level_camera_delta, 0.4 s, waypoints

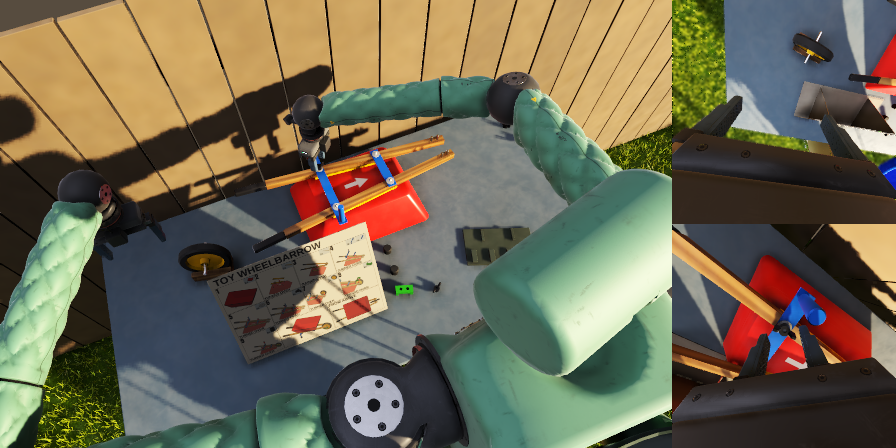R -140 1121 864, 0 100 0, 39 0 92, 42. L -519 899 483, 0 100 0, 94 0 35, 110. Base. Camera 1303, -7 87 50, 100 8 0

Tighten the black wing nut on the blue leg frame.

R500520500500500500494 L500500500500500500500 B500500500
